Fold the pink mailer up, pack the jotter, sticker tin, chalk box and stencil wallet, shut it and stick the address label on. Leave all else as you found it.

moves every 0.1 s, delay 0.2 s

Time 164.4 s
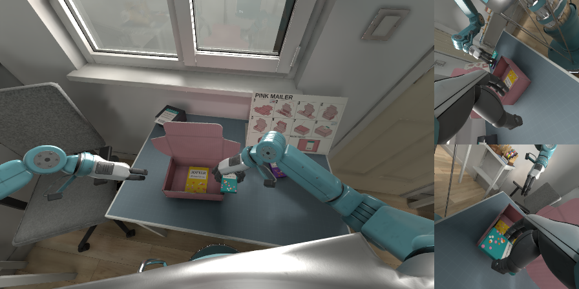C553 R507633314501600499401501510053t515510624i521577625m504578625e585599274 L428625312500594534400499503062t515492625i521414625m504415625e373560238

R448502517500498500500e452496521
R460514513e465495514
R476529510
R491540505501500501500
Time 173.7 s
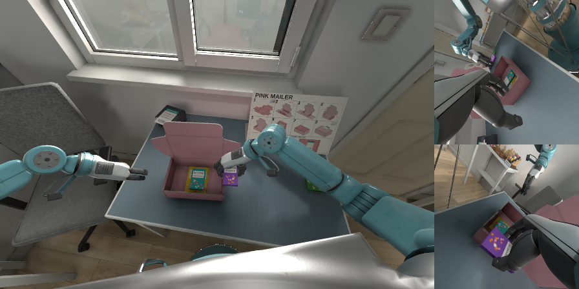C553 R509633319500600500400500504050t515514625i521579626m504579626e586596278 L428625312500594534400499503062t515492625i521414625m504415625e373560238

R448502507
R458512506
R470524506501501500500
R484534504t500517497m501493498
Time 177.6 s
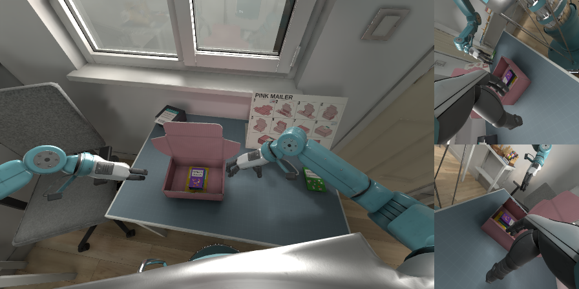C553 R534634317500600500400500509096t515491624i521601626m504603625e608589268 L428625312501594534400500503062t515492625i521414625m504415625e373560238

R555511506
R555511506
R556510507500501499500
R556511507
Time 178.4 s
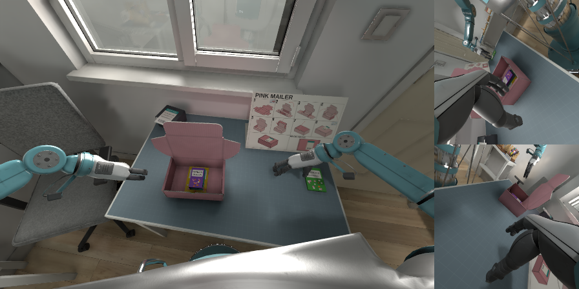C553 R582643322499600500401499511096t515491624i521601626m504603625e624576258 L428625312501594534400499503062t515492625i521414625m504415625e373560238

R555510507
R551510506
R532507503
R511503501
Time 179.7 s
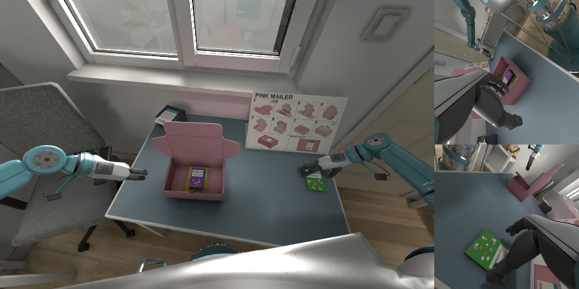C553 R609653325500600500401500512096t515491624i521601626m504603625e620578263 L428625312501594534400499503062t515492625i521414625m504415625e373560238

R500508500
hold
hold
Rt500504500i500500499m500497500
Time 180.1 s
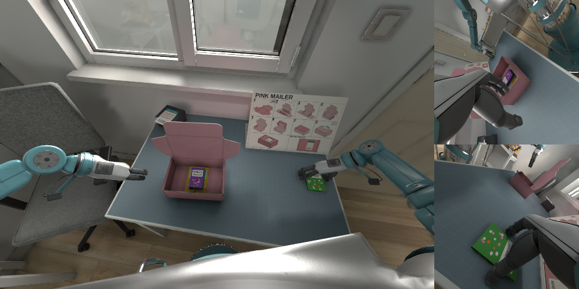C553 R609658325500600500401500512096t515491624i521601626m504603625e618580264 L428625312501594534400499503062t515492625i521414625m504415625e373560238

Rt500506500i500498499m500494500
Rt500506500
Rt500505500i500501499m500494500
Rt500506500m500494500
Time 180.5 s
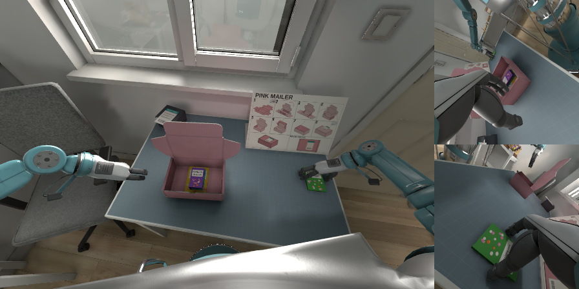C553 R609658325500600500401500512087t515496624i521597627m504600625e618580264 L428625312501594534400499503062t515492625i521414625m504415625e373560238

Rt500506500m500494500
Rt500506500i500507498m500494501
Rt500506500m500494501
Rt500506500i500507498m500494500
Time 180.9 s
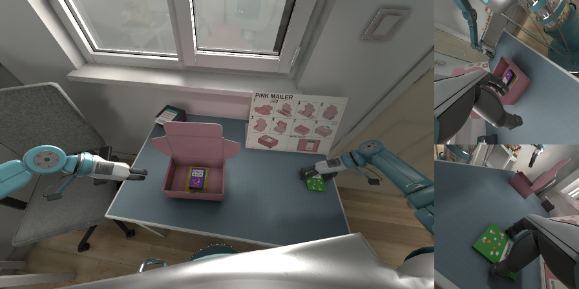C553 R609658325500600500401500512078t515502624i521597627m504595625e618580264 L428625312501594534400499503062t515492625i521414625m504415625e373560238

Rt500506500m500495500
Rt500503500i500502499m500499500
Rt500509500i500496501m500498500
Rt501515500i500492502m500495500
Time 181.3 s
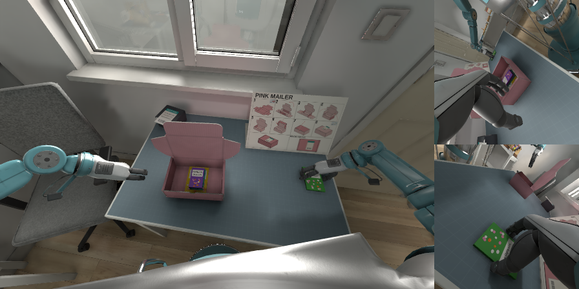C553 R609658325500600500401500512077t515506624i521602625m504593625e618580264 L428625312501594534400499503062t515492625i521414625m504415625e373560238

Rt501516499i500493501m500494500
Rt501516499m500491500
Rt500515499
Rt500515499
Rm500491500
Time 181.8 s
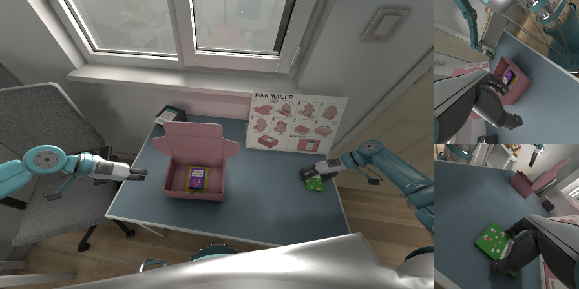C553 R609658325500600500401500512070t515509624i521595627m504593625e618580264 L428625312501594534400499503062t515492625i521414625m504415625e373560238

hold
R500499500
R499485500
R496471500
R481468498
R464475496
R452483495
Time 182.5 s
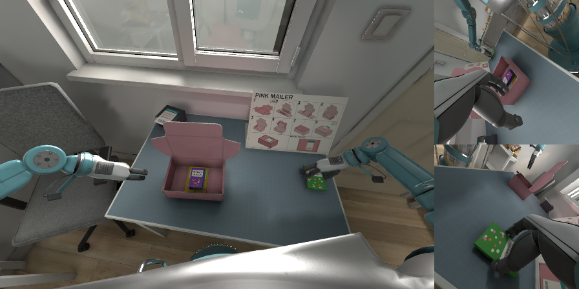C553 R607650325501600500401501512069t515509624i521594627m504593625e623576260 L428625312501594534400499503062t515492625i521414625m504415625e373560238

R447488495500499501500
R444490494e499502500
R444490494500499501500
R444490494
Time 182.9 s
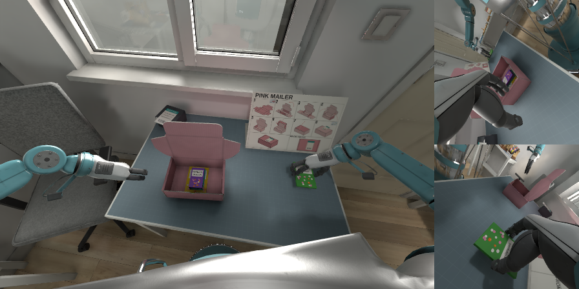C553 R587643323500600500401500511069t515509624i521594627m504593625e624575257 L428625312500594534400499503062t515492625i521414625m504415625e373560238

R444490495500499501500
R444490495
R445491495500499500500
R445491494
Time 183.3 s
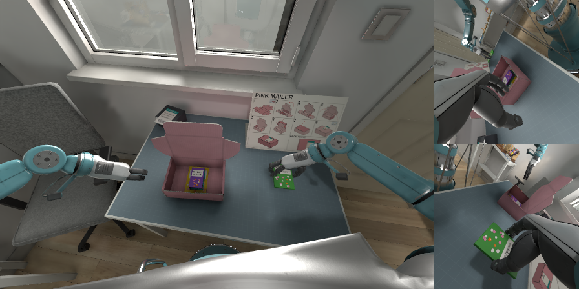C553 R563639320500600500400500510069t515509624i521594627m504593625e620580260 L428625312500594534400499503062t515492625i521414625m504415625e373560238

R445490495500499501500
R444491495
R444492496
R444494499500499500500
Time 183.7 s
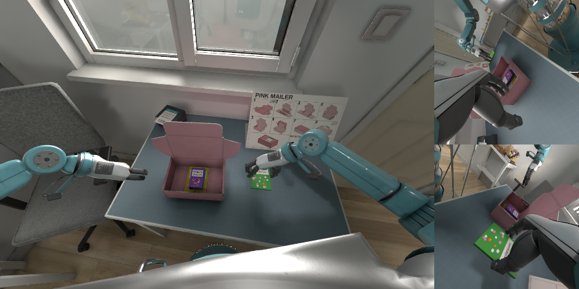C553 R540635318500600500400500508069t515509624i521594627m504593625e609588267 L428625312500594534400499503062t515492625i521414625m504415625e373560238

R444495502t499515499i500499500
R444498505
R444499506
R444500507
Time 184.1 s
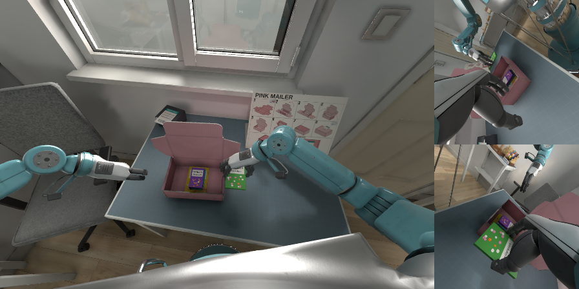C553 R516633318501600500400501507069t515509624i521594627m504593625e592595276 L428625312500594534400499503062t515492625i521414625m504415625e373560238

R445501508
R447506508500499501500
R453512507
R471525505
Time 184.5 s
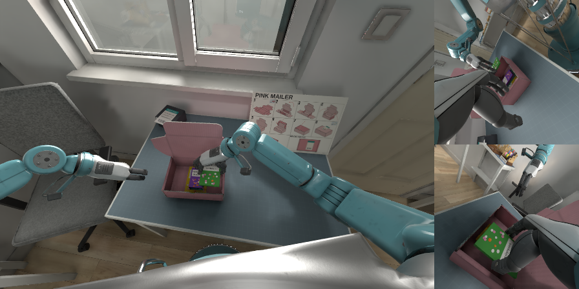C553 R492633321501600499400501507070t514509624i521594627m504593625e571596284 L428625312500594534400499503062t515492625i521414625m504415625e373560238

R489535503
R499534501
R501523501
R501512500
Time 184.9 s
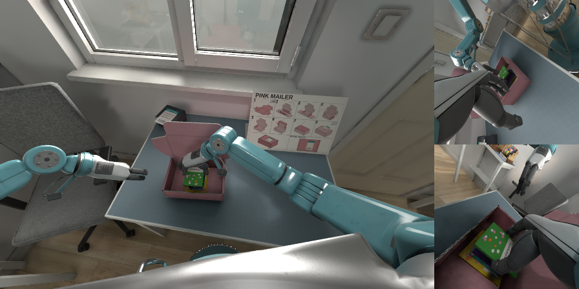C553 R481644323500600499400500506070t514509624i521594627m504593625e563598283 L428625312500594534400499503062t515492625i521414625m504415625e373560238

hold
hold
hold
Rt500508500i500500501m500496500
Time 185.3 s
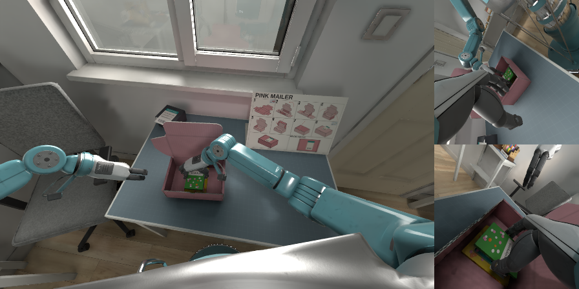C553 R481649323500600500400500506070t514509624i521594627m504593625e563598282 L428625312501594534400499503062t515492625i521414625m504415625e373560238

Rt500499500m500499500
Ri500501500m500501500
Rt500498500i500501500m500501500
Rt500499500i500501500m500502500
Rt500498500m500503500
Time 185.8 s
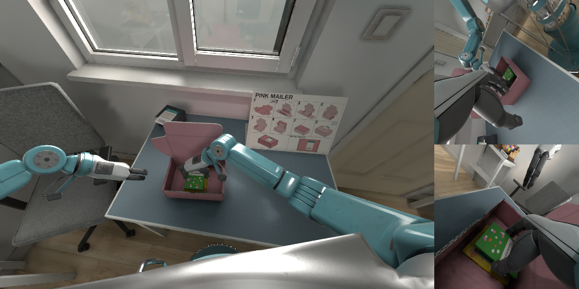C553 R481649323500600500400500507073t514507624i521596627m504594625e563598282 L428625312501594534400499503062t515492625i521414625m504415625e373560238

Rt500488500i500504499m500507500
Rt501487500i500506498m500505500
Rt501490500i500507498m500502500
Ri500506498
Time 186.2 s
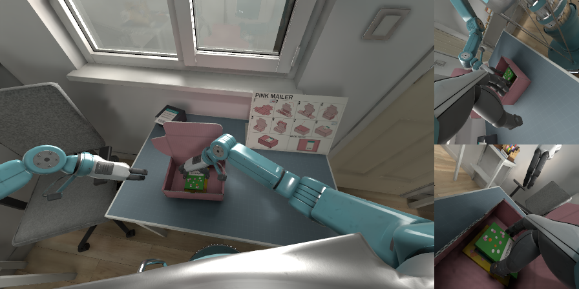C553 R481649323500600500400500507087t514497625i521599626m504600625e563598282 L428625312501594534400499503062t515492625i521414625m504415625e373560238

hold
Ri500504499
hold
Ri500502499
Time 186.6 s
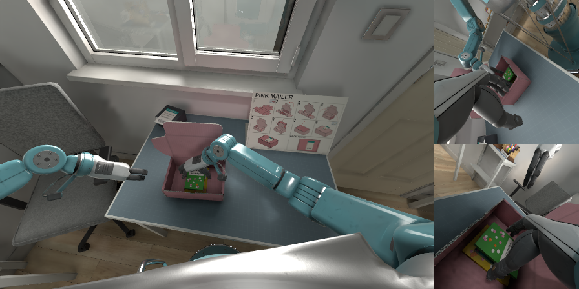C553 R482649323500600500400500507093t515494624i521603625m504600625e563598282 L428625312501594534400499503062t515492625i521414625m504415625e373560238

Ri500499500
R502489500i500497501 L506494505500504500500
R506471499i500497501 L515483514500512500500
R514458498501499500500t500505500i500492501m500494500 L523475521500518499500
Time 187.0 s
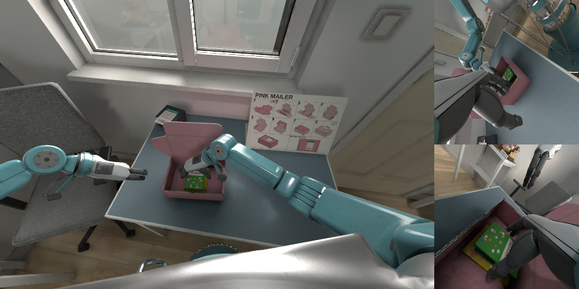C553 R482647323500600500400500506093t515494625i521604625m504600625e564598282 L429624312501594534400499505062t515492625i521414625m504415625e374560239

R523456497502496500500t500511500i500487500m500489500 L526472523501520499500
R530459498505492501500t500511500i500489500m500488500e528493504 L526473523501519499500
R532462500507487502500t500510500i500490500m500495500 L525473523500519500500
R533465501508484502500t500503500i500496500m500495500 L523476526500519500500
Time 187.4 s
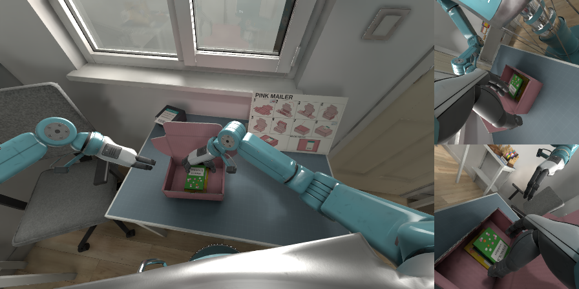C553 R490630322499600504400499501073t515503625i521591626m504591625e573595285 L439613321512594533405501532062t515492625i521414625m504415625e380563254

R533466503509483503500t499500500i500501500m500499500 L521482532501519500500
R532467504510483503500t500503500i500499500m500497500 L517495536501518499500
R532467504510483503500t500501500 L512509538500515499500
R530471508509483502500i500499500m500499500 L508522532500509500500
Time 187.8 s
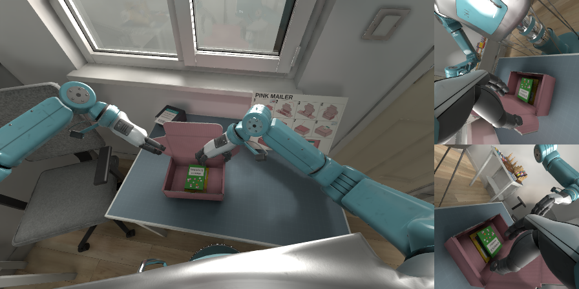C553 R504615324493598517403497477067t515506625i521588626m504587625e586590287 L449606334522593529418501557062t515492625i521414625m504415625e394562273

R526478515509483502500t500508500i500495500m500496500 L507529521
R517492524508485502500t500499500i500501500m500499500 L505525510501500501500
R507509532507487502500t500505500i500496500m500497500 L501513503
R499522531505491501500t500497500i500501500m500501500 L499504501
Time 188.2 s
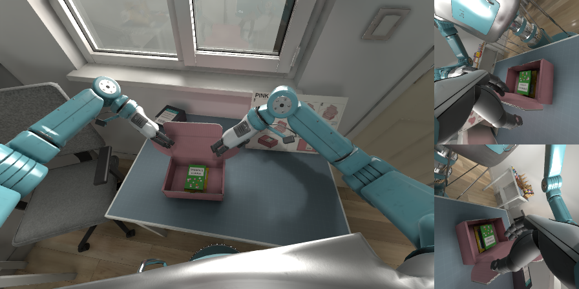C553 R514606330484595527411498454058t515511625i521585626m504584625e594583289 L452616344524593527423502564062t515492625i521414625m504415625e407564282

R495529522
R495525511m500502500
R497512504
R499503500
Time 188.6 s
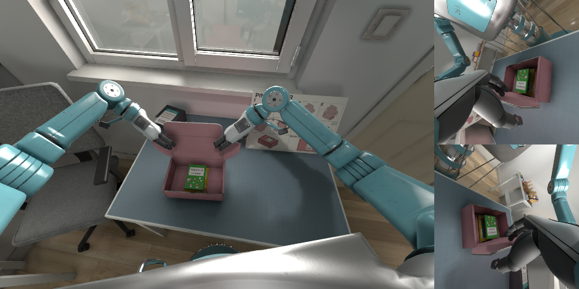C553 R513616340480593530415499447061t515509625i521585626m504585625e589584291 L452617344524593527423501564062t515492625i521414625m504415625e407564282

hold
hold
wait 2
L500499501
hold
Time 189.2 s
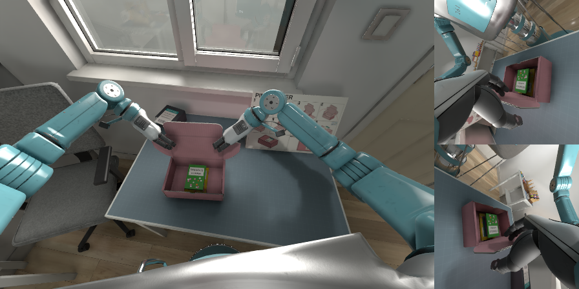C553 R513616340481593530415499447062t515509625i521585626m504586625e588584291 L452617344524593527423501564062t515492625i521414625m504415625e407565282

hold
L500500500
hold
R500500500501501501500 L500500499500499500500
R499500498501508501500 L501500497501492499500e487501492
R497500496502515501500 L502500495502485499500
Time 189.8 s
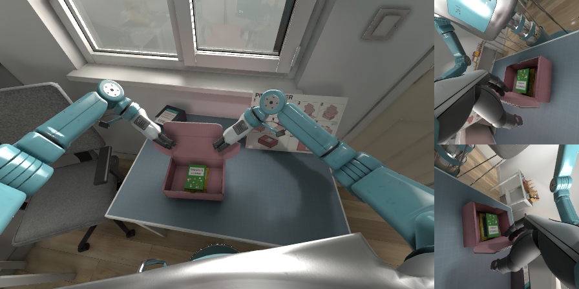C553 R513616340480593530415499447062t515509625i521585626m504586625e589585291 L452616344524593527423501563062t515492625i521414625m504415625e407564282

R496499494503518501500 L502500494502482499500
R497500494503519501500 L502500494503481499500
R497500494503519501500 L502500494503481499500
R496500493503519500500t500504500i500498500m500498500 L502500493503481498500
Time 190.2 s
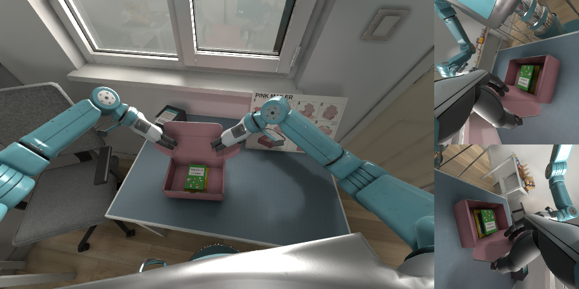C553 R512617338488592538405500469062t515508625i521585626m504586625e592588286 L453616342517592535410500543062t515492625i521414625m504415625e398567274

R495500493503519500500t501508500i500495500m500497500e496514484 L503500493503481498500
R495500493503519501500t502511499i500493499m499496499 L504500493503481499500m499499500
R494500493502519500500t502508500i500496500m499497500 L506500493502481500500m499499500
R492500494501520500500t501506500i500497500m499495500 L507500493501481500500t502500500
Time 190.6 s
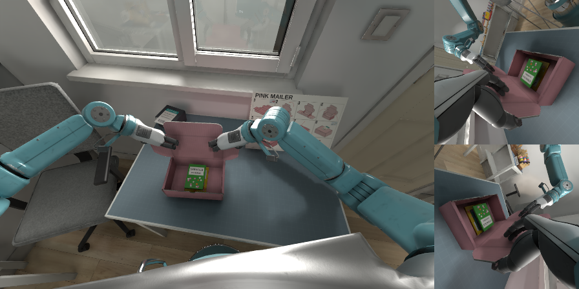C553 R511617336498590543400500496056t514512625i521581626m505584625e591593279 L453617339507590543401500517062t514492624i521414625m505415625e390568265

R489500493500520500500i500498500m500495500 L510500492500480500500t503500500
R486500492500519500500t501502500i500499500 L513500490500481499500t503499500
R481500491500513499500t501501500 L518500489500487499500m499498501
R478500491500507499500t501493500i500506500m500506500 L520500489500493499500m499497501
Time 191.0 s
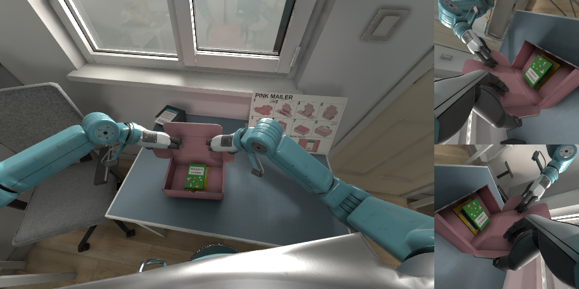C553 R507616333511590543403500525048t514515625i521578625m504579625e583599275 L457616336495590544401499489063t515493624i521414625m504416625e388569262

R485500495t501491500i500507500 L514500493500496500500m500499500
R494500498t501492499m500506500 L505500497t501497500m500501500
hold
hold
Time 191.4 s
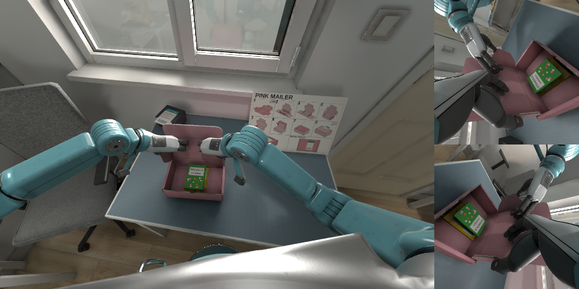C553 R502616330514590542405500531063t515506624i521584625m504584625e576601275 L462616333492590544402500482065t516494624i521414625m504414626e390571262

Rt501501500 Lt501497500
R500499499500501500500t501502500 L499499500t501496500
R507494497503505500500t501503501 L493494499503498500500t500496500
R514487493506508500500t500503501i500498500m500498501 L486486497506495499500t500498500i500502500m500503500
R510475484505506500500i500495500m500495501 L489472490505495499500t499500500i500508500m500508500
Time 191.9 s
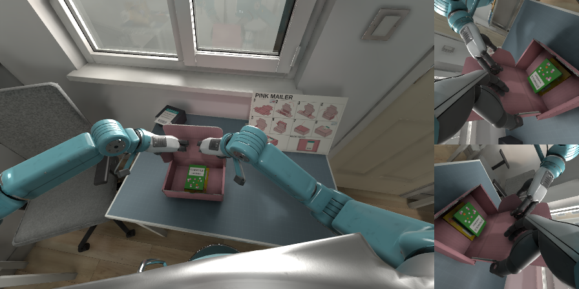C553 R502616330514589542405500532066t515504624i521585625m504585625e577601274 L462616333492590544402500482063t516492624i521414625m504415626e389571261

R501467476501502501500t500501500 L498461483i500512500m500512500
R499476475496496504500i500495500m500495500 L502465487499495496500i500512500m500513500
R504492477492491508500t500499500i500495500m500494500 L500477495496491490500t500495500i500501500m500501499
R508504479490488511500i500495500m500494500 L499484500494488487500t500485499i500504499m500501499
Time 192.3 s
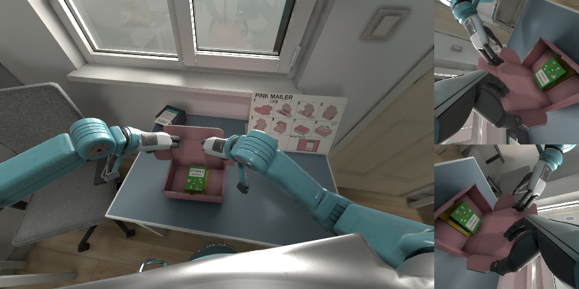C553 R505605323515588545407497537059t515506625i521581625m504581626e577602273 L459603328491587548403503476053t515491624i521423625m504424626e384567257

R509508480490488512500i500495500m500494500 L499484501494488487500t500496500i500504500m500502500
R507511482490488512500i501495500m500494500 L499485502495488487500t500494500i500505500
R502513485490488512500i501495500m500494500e523498482 L499486503495488486500t500496500
R495520490491488512500i500495500m500494500e515500483 L499486503495488487500t500495500m500502500
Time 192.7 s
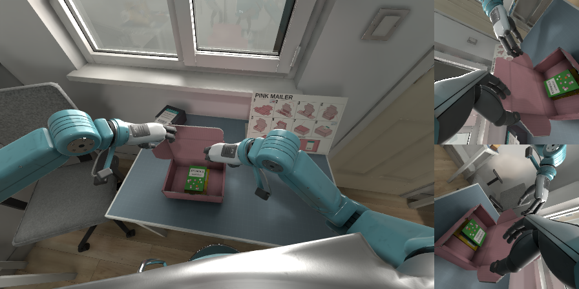C553 R507607313494594534404486522054t515505625i521575625m504574626e589601265 L459596328499591540410517460040t515483624i521429625m504427625e382567255

R487527494493488513500i500495500m500494500 L500486503495488487500t500496500
R481532498495488515500i500495500m500494500 L502488503495488487500t500499500i500502500
R477535501495488515500i500495500m500494500 L504489503495488487500t500492499i500506499m500503499e500502498
R474536504495488515500i500495500m500494500 L506489504495488487500t499500500i501500500m500500499
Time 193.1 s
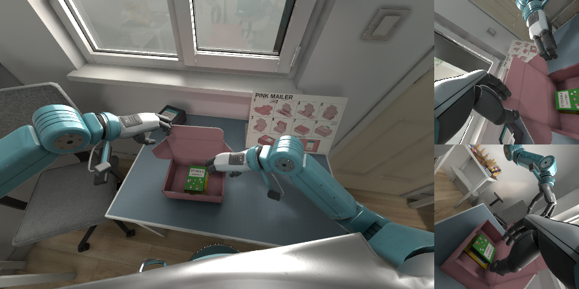C553 R503616309472594519405470507048t515505625i521569625m505567626e593601260 L459590329511593534424530443034t515479624i521430625m504430626e382568253

R474536504496489514500i500495500m500494500e478508505 L507491504495488487500t500499500i500498500m500499500
R477536502497492510500i500495500m500494500 L509493504495488486500
R481534500498495506500i500494500m500494500 L512493504495488486500
R488522500i500494500m500494499 L514494504495488487500
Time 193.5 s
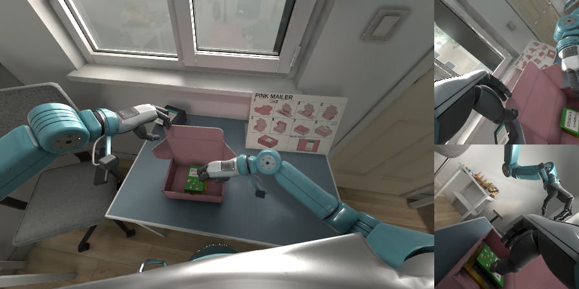C553 R492631310451587507413451495041t515505625i521563626m505559626e585604261 L462586330523592530442538428031t515477624i521431625m504430625e384571253

Ri500494500m500494499 L516496505495488487500
Ri500494500 L517497505495488487500
Ri500494500 L516497505496488487500
Rt500505500i500498499 L516498504495488487500
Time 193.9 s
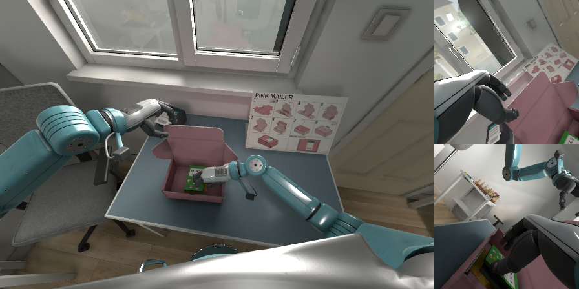C553 R487639310447585504415448493034t515505625i521556626m505552625e581605261 L469583332536589528464541416032t515477624i521430625m504430625e390578256

Rt500513499i499495497m500498499 L517498505495488487500
Rt500507500i500498500m500499501 L520501508496490490500
Rt500509500 L521506511498494494500
Rt500510500 L515505509499497497500
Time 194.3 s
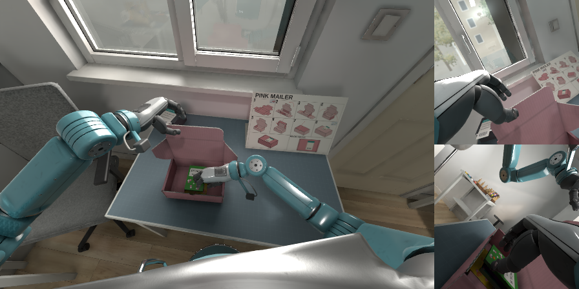C553 R487639310448585504415448493023t515512624i521551624m505550625e582605261 L476582334548583530487540409032t515477624i521430625m504430625e400586258

Rt500510500
Rt500510500
Rt500508500m500500499
Rt500508500
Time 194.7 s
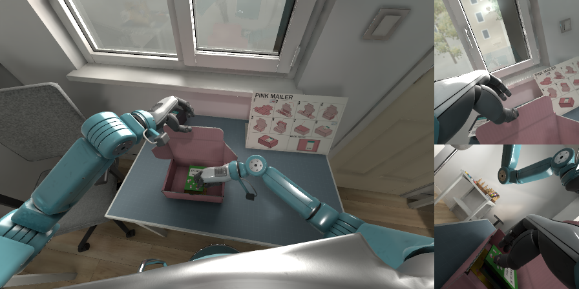C553 R487639310448585504415448493013t515523624i521551626m505550626e582605261 L481584337550581530493539408032t515477624i521430625m504430625e405589260

R500501499t500508500 L500501500
R499508497t500507500 L500508500
R497515494t500507500 L501517500
R496516492500501500500t500506500 L501521500501501500500
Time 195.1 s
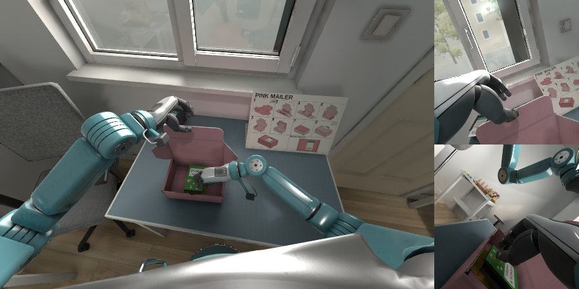C553 R487639309448585504415448493003t516532625i521551626m505550625e581605261 L481584337550581530492539408032t515477624i521430625m504430625e405589259

R497511490t499506500 L501521500
R499506493t499506500 L500521500
Rt500504499i500498499 L501520500501500500500
Rt502515494i499490496m500496498 L500514500
